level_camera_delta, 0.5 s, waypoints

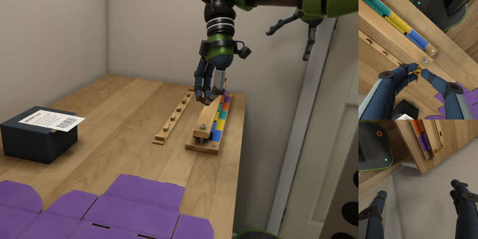R 383 152 1089, -33 91 24, -74 -41 54, 126, tips 0 -75 146, 12 74 147, -12 74 147. L 85 239 714, -11 99 12, 34 15 -93, 6, tips 0 13 144, 12 -10 147, -12 -10 147. Base. Camera 373, 4 39 92, 100 -9 0

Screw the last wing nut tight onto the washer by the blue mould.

R500500500500500500500i500500500m500500500 L503534489490512490494t500495499i500505498m500505498 B500500500
